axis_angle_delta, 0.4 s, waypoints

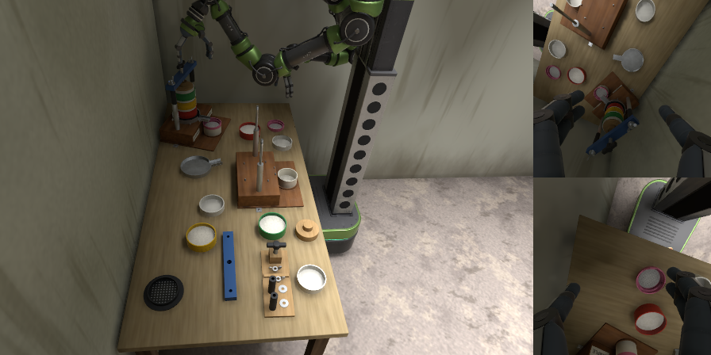R 246 -246 176, -1 1 -100, -43 90 1, 119, tips 0 -68 146, 12 68 147, -12 68 147. L 664 117 513, 0 0 -100, 90 43 0, 102, tips 0 60 145, 12 -59 147, -12 -59 147. Base. Camera 533 1483 1135, -10 -73 -68, -99 8 6

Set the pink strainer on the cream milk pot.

right position: 0.9 2.8 -2.4; rotation: 0.14 -0.02 0.99 19.3; gripper: 10.5; thumb: 0.0 0.6 0.1; index: 0.0 -0.6 0.1; middle: 0.0 -0.6 0.1
left rotation: -0.46 -0.75 -0.47 0.7; gripper: 10.2; thumb: 0.0 0.0 0.0; index: 0.0 0.0 0.0; middle: 0.0 0.0 0.0
base: 0.0 0.0 0.0
